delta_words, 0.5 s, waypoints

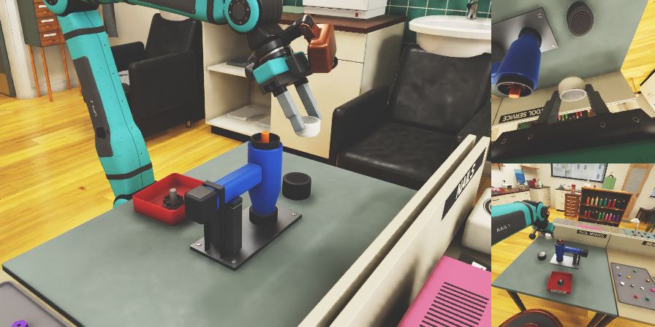R 114 288 804, 44 83 -35, 63 0 78, 48. Camera 477, 0 42 91, 100 -1 0

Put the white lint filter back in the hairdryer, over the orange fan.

R left 75 up 36 near 48 cw 9 tipleft 1 close 6
